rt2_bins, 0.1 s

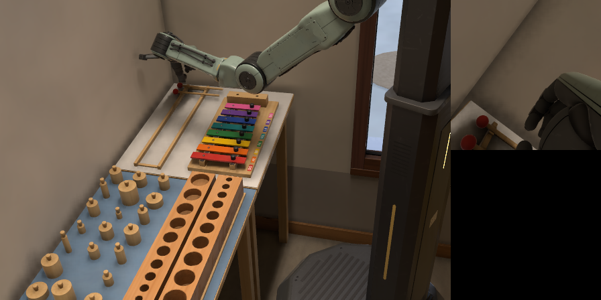R 783 -93 829, 3 -20 -98, 37 -91 20, 7, tips 22 37 129, 24 75 130, 8 52 90, -13 48 80. Base. Camera -510 1148 1814, 54 -59 -60, -77 -63 -8

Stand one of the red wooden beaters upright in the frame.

0 128 128 121 128 128 128 239 128 128 128 128 128 128 128 128 128 128 128 128 128 128 128
